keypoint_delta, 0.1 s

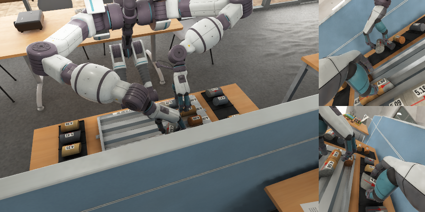R 41 763 607, 9 100 -2, 99 -9 -10, 41, tips 21 27 153, 29 88 154, 6 89 155. L 95 776 783, 2 99 -10, -28 10 96, 49, tips 21 -23 153, 30 -92 155, 6 -92 155. Base. Camera 873, -1 71 71, 100 1 0

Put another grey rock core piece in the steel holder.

R495498526517498502485500490t502530492i501480495m500489497 L531500491499500502502499494t500500500i500500500m500500500 B500500500
